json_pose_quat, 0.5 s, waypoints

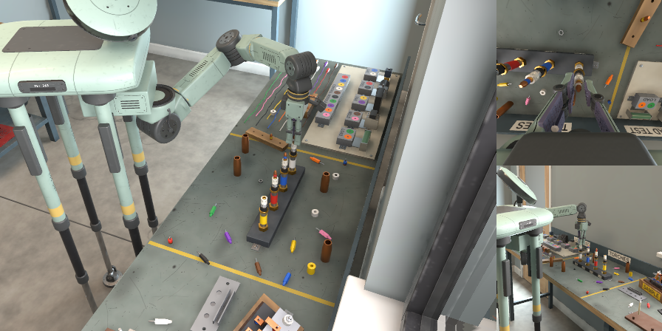R 661 -109 1024, 0 0 -100, 38 93 0, 18. Base. Camera 444 -1230 1854, 5 76 -64, 100 -6 0
{"arm": {"position": [0.661, -0.109, 1.024], "rotation": [0.000, -0.194, -0.981, 0.001], "gripper": 0.018}, "base": [0.000, 0.000, 0.000]}

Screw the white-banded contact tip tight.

{"arm": {"position": [0.659, -0.109, 1.024], "rotation": [0.000, 0.386, -0.922, 0.001]}}
